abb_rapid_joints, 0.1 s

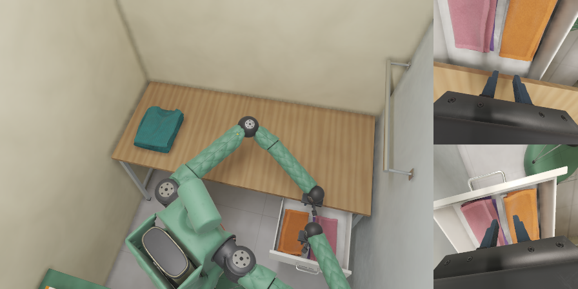R joints 77 82 -94 140 77 -81 29, 460 -372 881, -5 1 -100, -49 87 3, 32. L joints 98 0 -111 95 92 -73 123, 650 -247 886, 7 8 -99, -49 87 3, 32. Torso joints 669. Base. Camera -104 -502 2698, 31 44 -84, 72 -69 -10
T_ROB_R: MoveAbsJ [76.6,81.9,-94.4,139.9,77.2,-81.0,29.4], vmax, fine, tool0;
T_ROB_R: g_MoveTo 31.7;
T_ROB_L: MoveAbsJ [97.9,0.1,-111.1,95.2,91.6,-72.9,123.4], vmax, fine, tool0;
T_ROB_L: g_MoveTo 32.1;
Set_torso [668.8];
Set_base [0.0,0.0,0.0];

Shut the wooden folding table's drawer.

T_ROB_R: MoveAbsJ [76.0,86.1,-94.3,140.5,74.9,-77.2,26.1], vmax, fine, tool0;
T_ROB_L: MoveAbsJ [99.1,2.3,-110.5,98.9,92.3,-72.6,123.0], vmax, fine, tool0;
T_ROB_L: g_MoveTo 36.1;
Set_torso [667.6];
